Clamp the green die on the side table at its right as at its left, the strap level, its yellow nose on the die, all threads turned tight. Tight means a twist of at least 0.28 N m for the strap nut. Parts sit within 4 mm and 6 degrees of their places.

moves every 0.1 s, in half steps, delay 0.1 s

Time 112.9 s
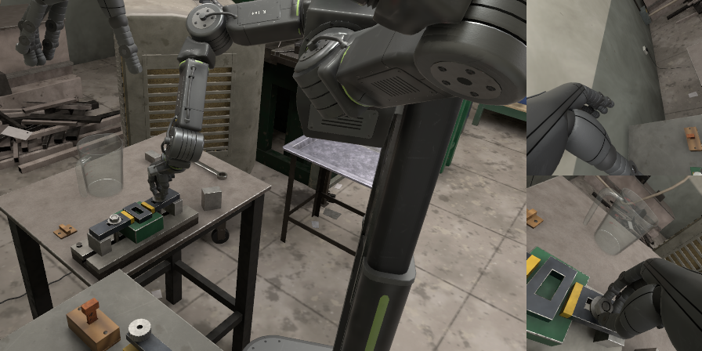C532 R450667490500600499441501581009t513528604i520553605m505547604r491535547l482535543e475574527 L457543369500600500598500483081t513510603i518411604m503410605r489410602l476412586e548522344

Ri497486495r500501499
hold
Rt503514495i498490497m500498499
Rt500504499i500497499m500501500r500499500
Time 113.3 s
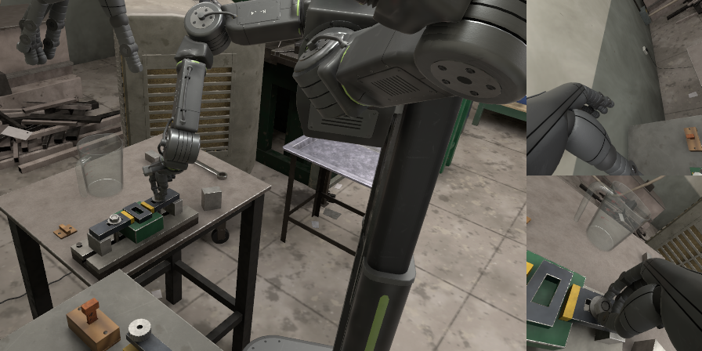C532 R450667490500600499446501584009t514528604i519553605m505544604r491536547l482535542e475574525 L457543370500600500598500483081t513510603i518411604m503410605r489410602l476412586e548522344

R502498501500498500500t499500500i501500500m500502500
Rt499499500i501501500m500502500
R502496501t500498500i500501500m500502500
R502484501500500500500t500497500i500502500m500503500e496486498
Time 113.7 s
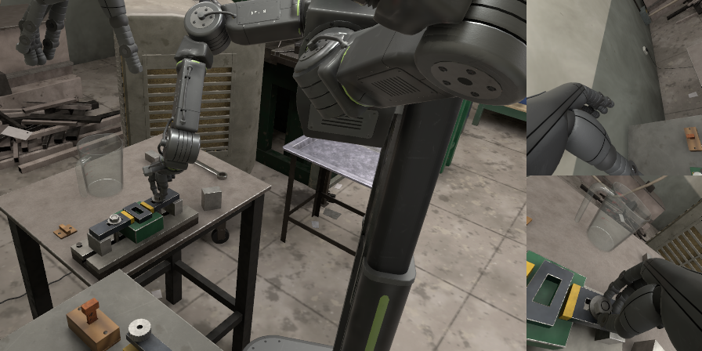C532 R450667489500600499445500583013t514526604i521555606m505547604r491535547l482535542e475573525 L457543369500600500598500483081t513510603i518411604m503410605r489410602l476412586e548522344

R502470501500502500500t500494500i500506500m500509501r500500501l500500501e494468499
R501454503t500493500i500507500m500512501r500499503l500499504e491454495
R501446503t499495500i499504500l500499503e491446495
R504448502i499500500m501505500r500499505l501498503e493450496
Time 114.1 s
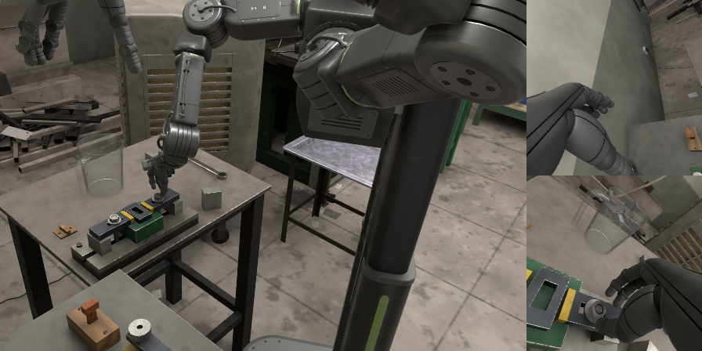C532 R450662489500600499445500584027t513520604i521562606m505558605r492535549l482534545e474570525 L457543369500600500598500483081t513510603i518411604m503410605r489410602l476412586e548522344

R504458502l501499504e496460500
R504472502r500500504
Rr500500502
Rr500500502l500500501
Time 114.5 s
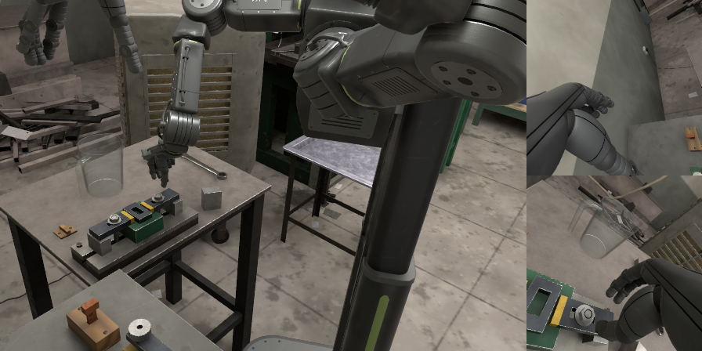C532 R450656489500600500446500584030t513518604i520561606m505560605r492534554l482533549e473563525 L457543369500600500598500483081t513510603i518411604m503410605r489410602l476412586e548522344

Rl500500501
hold
Ri500499500
R501502503500494500500t500503500i500498500
R499506502500482500500t501508498i500495499m500497499r500500499l500500499
R499508502500468500500t500503500i500498500m500499500r500500501l501500500
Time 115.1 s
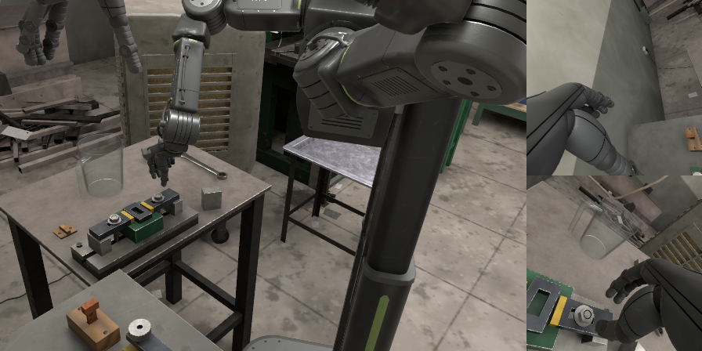C532 R450656490500600500444500583027t513520604i520559606m505560605r492534555l482533550e473562525 L457543369500600500598500483081t513510603i518411604m503410605r489410602l476412586e548522344

R499510502500458500500t500498501i500501500
R499510502500452500500t499496501r500500501l500500501
R499512502500450500500e507510535
R501512503500448500500t500499500e512524551
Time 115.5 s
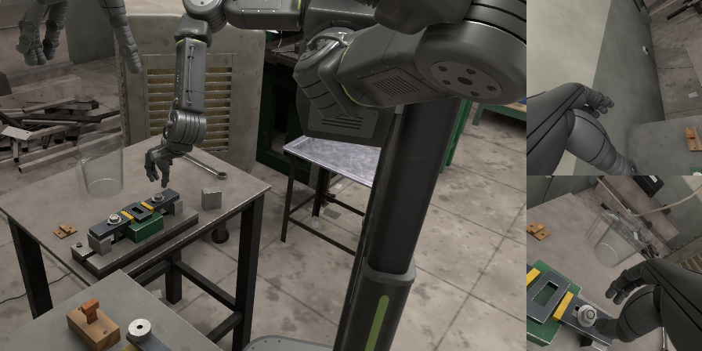C532 R449657489500600500430500571026t513520605i520559605m506559605r492534556l482533550e473561526 L457543369500600500598500483081t513510603i518411604m503410605r489410602l476412586e548522344

R502512501499448502500e518536563
R501510503499448502500e521538564
R499510502499448502500e523536561
R499510502499450502500e520522550
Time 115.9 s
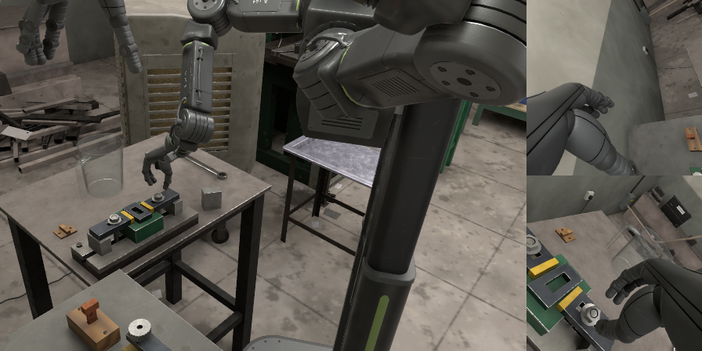C532 R449659489500600500411500545027t513519605i520559605m506559605r492534556l482533550e476566535 L457543369500600500598500483081t513510603i518411604m503410605r489410602l476412586e548522344

R499512502499450502500e520518546
R500512500500450500500e523522547
R500512500500448500500e530530556
R501510503500448500500e536536558
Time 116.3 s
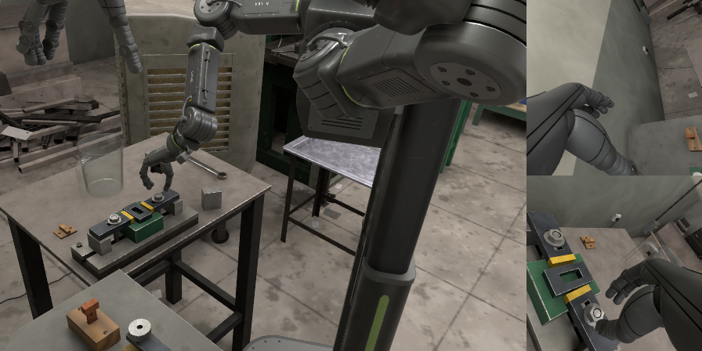C532 R449661489500600500402500522027t513519605i520559605m506559605r492534556l482533550e479569543 L457543369500600500598500483081t513510603i518411604m503410605r489410602l476412586e548522344

R500510504499448502500e538536557
R500512504499454502500e531528545
R501516503499462502500e526524533
R502518501499474502500e519522521
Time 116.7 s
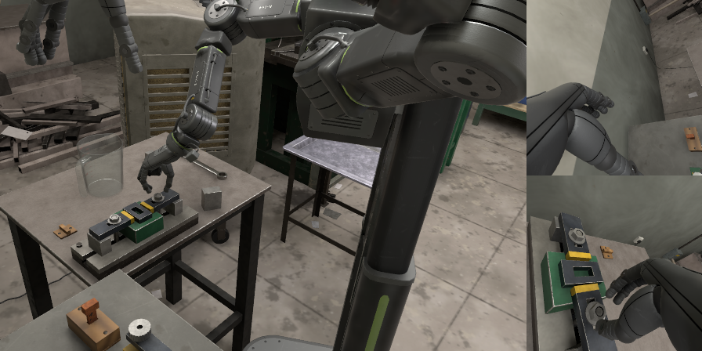C532 R448663490500600500400500491027t513519605i520559605m506559605r492534556l482533550e484575551 L457543369500600500598500483081t513510603i518411604m503410605r489410602l476412586e548522344

R502520501499484502500e516526513
R502518501e513524506
Re507514504
hold
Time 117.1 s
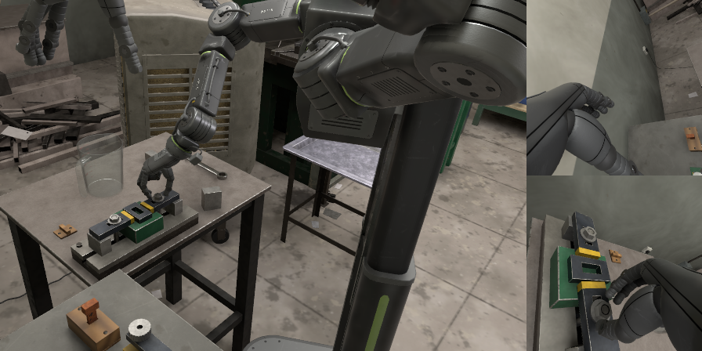C532 R448666489500600500402500482027t513519605i520559605m506559605r492534556l482533550e487578554 L457543369500600500598500483081t513510603i518411604m503410605r489410602l476412586e548522344

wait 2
Rt500504500i500497500m500497501
Rt500506500i500495500m500496501
Ri500495500m500495500
Rt500505500i500495500m500494500
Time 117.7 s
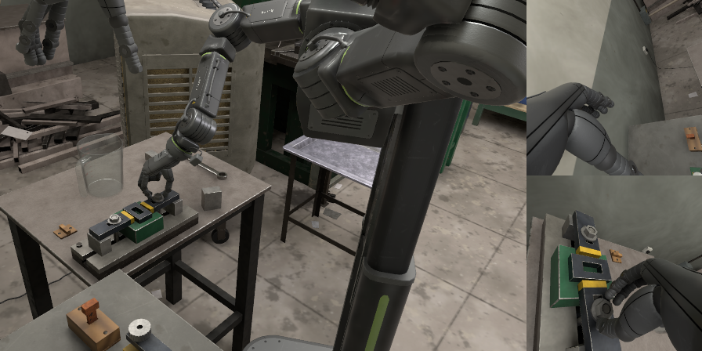C532 R448667490500600500402500482024t513521605i520558605m506558605r492534556l482533550e487579554 L457543369500600500598500483081t513510603i518411604m503410605r489410602l476412586e548522344

Rt500505500i500495500m500494500
Rt500500499m500494500
Ri500500499m500494500
Rt500500499i500500499m500494499
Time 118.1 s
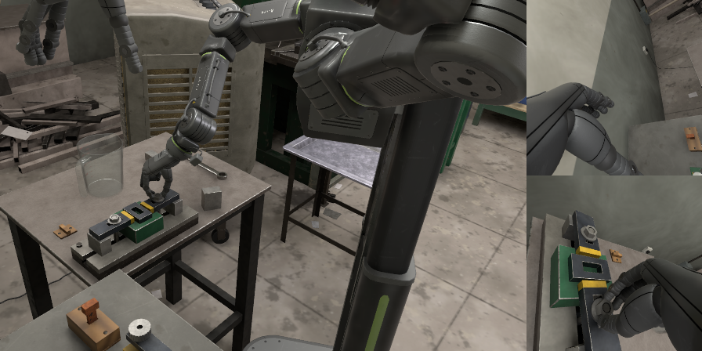C532 R448667490499600500402499482014t512525605i520553606m506550606r492534556l482533550e487579554 L457543369500600500598500483081t513510603i518411604m503410605r489410602l476412586e548522344

Ri500498500m500499500
Rt501510498i499494499m499497498r500500499l500500499
Rt502516496i499491498m499494497r500500497l501500498
Rt501514496i499493498m500495497
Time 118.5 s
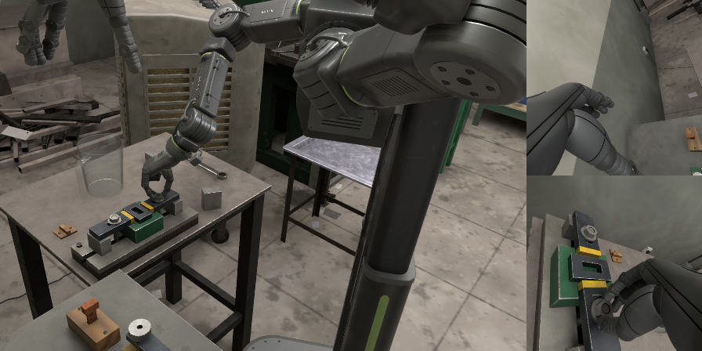C532 R448667490500600500402500482013t512524604i520552606m505547606r492534556l482533550e487579554 L457543369500600500598500483081t513510603i518411604m503410605r489410602l476412586e548522344

Rt501514495i499492497m500495497l501500498
Rr500500498l501500498
Rr500500498
Rt501514496r500500498l500500498
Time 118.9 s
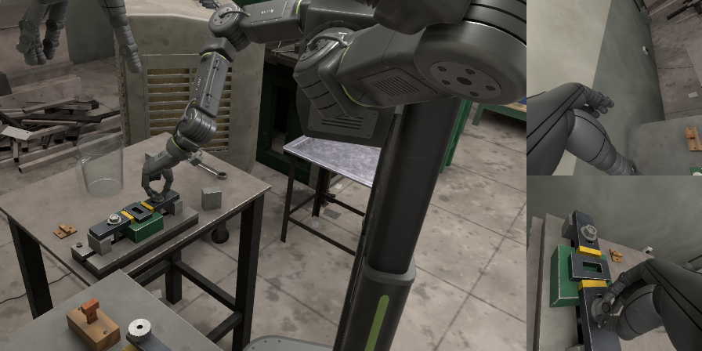C532 R448667490500600500402500482010t512526604i521552605m505546605r492534553l483533548e487579554 L457543369500600500598500483081t513510603i518411604m503410605r489410602l476412586e548522344

hold
Rt502515495i498491497r500500498l500500498
R502498501500510500500t502516495r500500498
R504498502500546500500r500500498l500501498
R504498502498586499500r500501498e497546462
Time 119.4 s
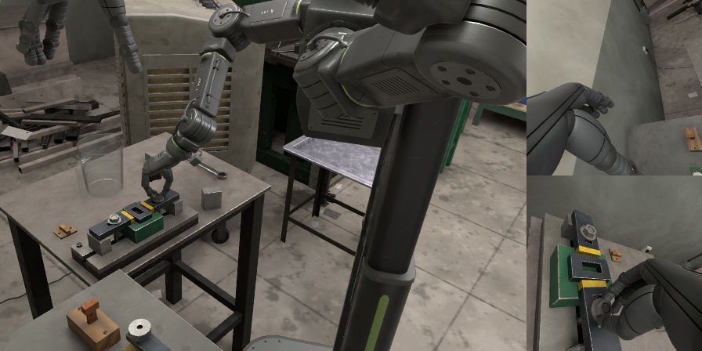C532 R448667490500600500401500485010t512526604i520551605m505546605r492534550l482533545e487579554 L457543369500600500598500483081t513510603i518411604m503410605r489410602l476412586e548522344

R506500501498616499500t502517494m500494497e491556442
R510500498499622497500t503519493i498489496m499492496l500501499e456506409
R509498500502594501500r500501499e450478412
Rt505519493e460468437
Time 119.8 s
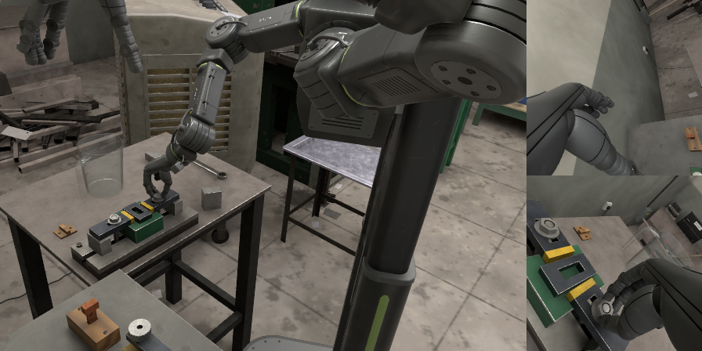C532 R449667490501600499409501541009t510527604i521551605m505547605r492534548l482534543e486586547 L457543369500600500598500483081t513510603i518411604m503410605r489410602l476412586e548522344

R504498502504524502500i497488496l500501500
hold
Rt507518494r499501499
hold
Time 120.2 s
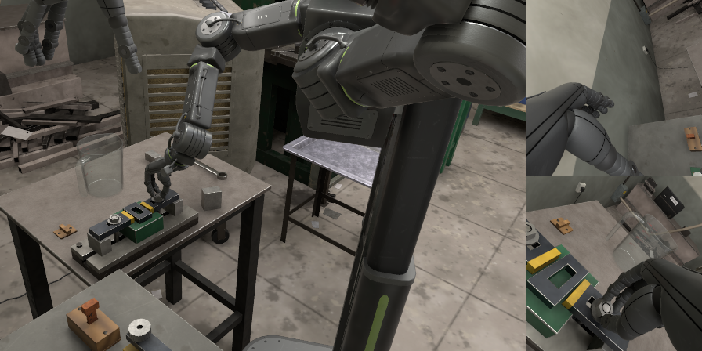C532 R449667490500600500417500555009t510527604i520552605m504546605r492535547l482535543e481582539 L457543369500600500598500483081t513510603i518411604m503410605r489410602l476412586e548522344

Rt503510497i499493498m500496498
Rt499501500i500499500m501500500r501499500e494488495
R502498501500498500500t499499500i500501500m500501500
Rt499499500i500501500m500502500
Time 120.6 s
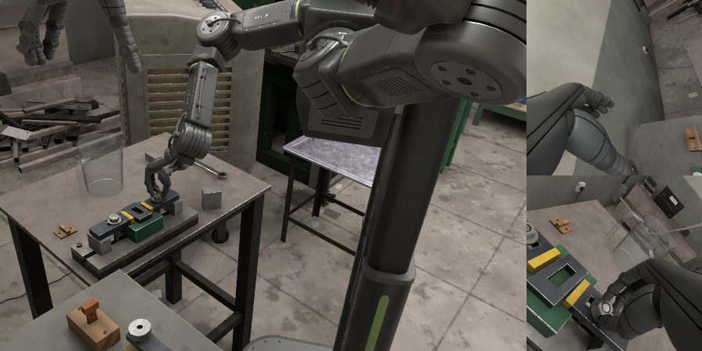C532 R449667490500600500417500555011t511526604i521552606m505547605r492535547l482535543e480581538 L457543369500600500598500483081t513510603i518411604m503410605r489410602l476412586e548522344

R502492501t500498500i500502500m499502500e495486497
R502480501500502500500t500498500i500502500m500503500e492476498
R502466501t501493500i499507499m500511500r500499501l500499501e487462498
R502452501m501511500r499499505l501498503e484446496
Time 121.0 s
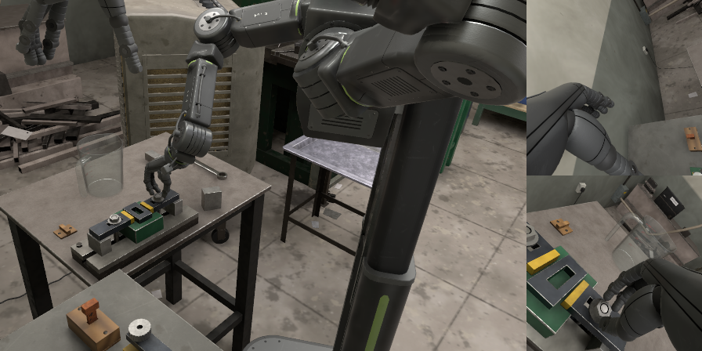C532 R449665490500600500416500555016t510524604i521555606m504550605r492535547l482535543e479579538 L457543369500600500598500483081t513510603i518411604m503410605r489410602l476412586e548522344

R501446503t502496500r499499504l500499502e485440499
R503448504l500499504e489450499
R504462502t501499500r500501503e494462504
R504476502r500501503l500499503
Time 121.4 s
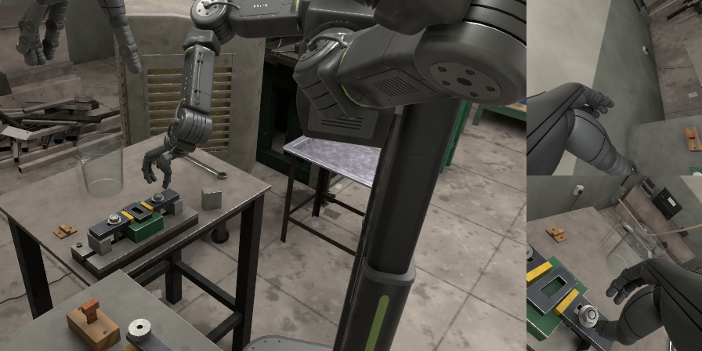C532 R449658490500600500417500556029t512519604i520561605m505560605r491534551l482533547e477571538 L457543369500600500598500483081t513510603i518411604m503410605r489410602l476412586e548522344

Rr500500503l501499502
Rr500500502l501500501
Rl500500501
Rr500500501
R502500501t500501500i500499500m500499500
R502502501498490499500t501504500m500498500
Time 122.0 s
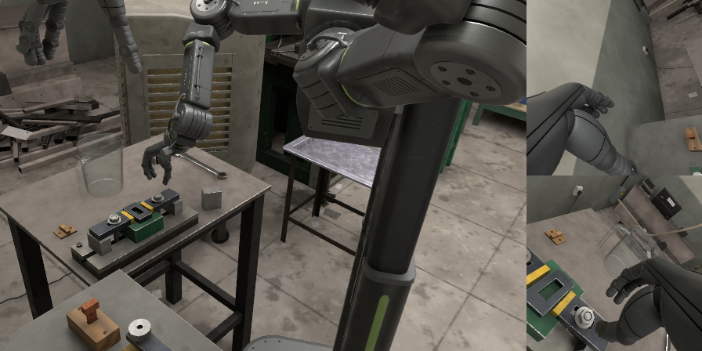C532 R449656490500600500417500556030t512518604i520561605m505560605r492534555l482533550e477568538 L457543369500600500598500483081t513510603i518411604m503410605r489410602l476412586e548522344

R502506501498478499500t500501500m500499500
R501508503500466500500t501504500i500498500m500498500
R501510503500458500500t501511497i499494499m500495498r500500498l501501498
R499510502499454502500t500499500i500499500m501500500r500499500l501500500
